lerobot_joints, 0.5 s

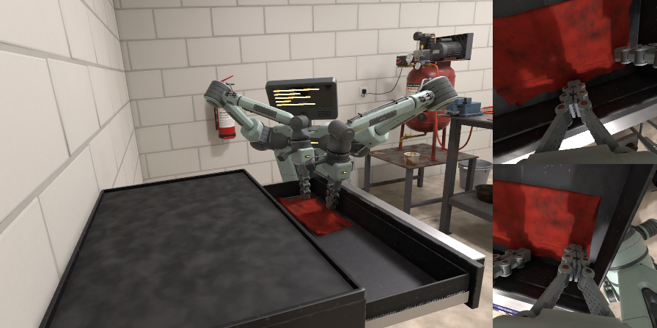R joints 130 9 -105 110 -59 66 137, 388 101 872, 10 10 -99, -70 -70 -14, 0. L joints -35 133 41 112 135 -77 -3, 436 202 874, -17 -15 -97, -69 -69 23, 0. Torso joints 232. Camera 1367 451 1291, -83 -49 -28, -49 87 -7
{"right_j1.pos": 130.5, "right_j2.pos": 8.7, "right_j3.pos": -105.4, "right_j4.pos": 110.3, "right_j5.pos": -59.4, "right_j6.pos": 65.5, "right_j7.pos": 136.9, "right_grip.pos": 0, "left_j1.pos": -34.9, "left_j2.pos": 132.7, "left_j3.pos": 41.1, "left_j4.pos": 112.0, "left_j5.pos": 134.7, "left_j6.pos": -77.1, "left_j7.pos": -3.1, "left_grip.pos": 0, "t1.pos": 231.6}

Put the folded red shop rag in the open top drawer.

{"right_j1.pos": 130.3, "right_j2.pos": 8.7, "right_j3.pos": -105.5, "right_j4.pos": 110.3, "right_j5.pos": -59.5, "right_j6.pos": 65.4, "right_j7.pos": 136.9, "right_grip.pos": 0, "left_j1.pos": -38.2, "left_j2.pos": 133.6, "left_j3.pos": 48.3, "left_j4.pos": 103.6, "left_j5.pos": 130.3, "left_j6.pos": -84.8, "left_j7.pos": -35.2, "left_grip.pos": 12, "t1.pos": 231.5}
